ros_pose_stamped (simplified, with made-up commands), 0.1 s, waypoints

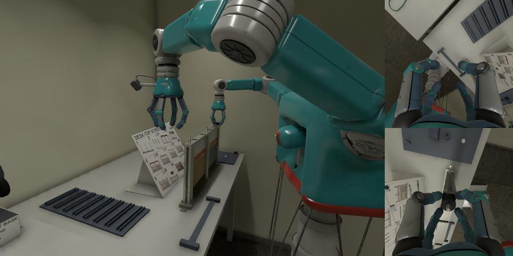R 388 -503 277, 1 0 -100, -71 70 -1, 36, tips 0 -25 123, 25 0 123, 0 25 123, -25 0 123. L 499 152 373, 0 0 -100, 99 -11 0, 50, tips 0 32 123, 32 0 123, 0 -32 123, -32 0 123. Base. Camera 335 708 477, 16 -97 -19, -98 -17 3
right_pose: {position: {x: 0.3884, y: -0.5029, z: 0.2771}, orientation: {x: -0.385, y: 0.923, z: -0.002, w: 0.004}}
right_gripper: {position: 0.0365}
right_thumb: {thumb_x: 0.0000, thumb_y: -0.0250, thumb_z: 0.1229}
right_index: {index_x: 0.0251, index_y: 0.0000, index_z: 0.1231}
right_middle: {middle_x: 0.0000, middle_y: 0.0248, middle_z: 0.1232}
right_ring: {ring_x: -0.0251, ring_y: 0.0000, ring_z: 0.1231}
left_pose: {position: {x: 0.4990, y: 0.1517, z: 0.3726}, orientation: {x: -0.744, y: -0.668, z: 0.001, w: 0.001}}
left_gripper: {position: 0.0504}
left_thumb: {thumb_x: 0.0000, thumb_y: 0.0318, thumb_z: 0.1233}
left_index: {index_x: 0.0321, index_y: 0.0000, index_z: 0.1227}
left_middle: {middle_x: 0.0000, middle_y: -0.0320, middle_z: 0.1229}
left_ring: {ring_x: -0.0319, ring_y: 0.0000, ring_z: 0.1228}
base: {forward: 0.0000, left: 0.0000, turn_left: 0.000}

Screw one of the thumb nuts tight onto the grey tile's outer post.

right_pose: {position: {x: 0.3887, y: -0.5021, z: 0.2779}, orientation: {x: -0.667, y: 0.745, z: -0.004, w: 0.004}}
right_thumb: {thumb_x: 0.0000, thumb_y: -0.0243, thumb_z: 0.1227}
right_index: {index_x: 0.0248, index_y: 0.0000, index_z: 0.1232}
right_middle: {middle_x: 0.0000, middle_y: 0.0244, middle_z: 0.1229}
right_ring: {ring_x: -0.0250, ring_y: 0.0000, ring_z: 0.1232}
left_pose: {position: {x: 0.4991, y: 0.1515, z: 0.3721}, orientation: {x: -0.745, y: -0.667, z: 0.001, w: 0.002}}
left_gripper: {position: 0.0500}
left_thumb: {thumb_x: 0.0000, thumb_y: 0.0314, thumb_z: 0.1232}
left_index: {index_x: 0.0321, index_y: 0.0000, index_z: 0.1226}
left_middle: {middle_x: 0.0000, middle_y: -0.0321, middle_z: 0.1228}
left_ring: {ring_x: -0.0316, ring_y: 0.0000, ring_z: 0.1228}
base: {forward: -0.0006, left: 0.0000, turn_left: 0.000}
